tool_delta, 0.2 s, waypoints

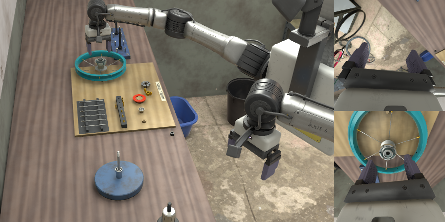R -242 868 1586, 0 100 0, -93 0 -36, 68. L 230 690 748, 0 100 0, -64 0 77, 94. Base. Camera 1830, 3 60 80, 100 -5 0

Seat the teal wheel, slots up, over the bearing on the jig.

R500499517
